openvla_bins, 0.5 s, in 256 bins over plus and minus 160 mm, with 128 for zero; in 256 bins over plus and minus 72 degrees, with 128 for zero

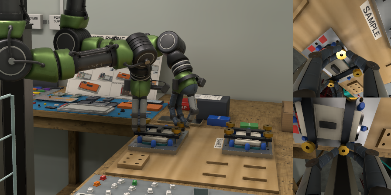R -21 80 1368, -3 98 19, -3 19 -98, 16, tips 0 -16 144, 12 18 147, -12 18 146. L 110 72 1421, -2 98 20, 57 17 -80, 14, tips 0 18 144, 12 -10 144, -12 -18 147. Base. Camera 411, 3 -98 -20

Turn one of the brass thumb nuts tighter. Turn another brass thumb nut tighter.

126 125 126 128 128 128 57 128 115 132 128 141 130 128 142 130 126 125 125 128 128 128 56 128 140 130 128 119 128 128 114 130 128 128 128
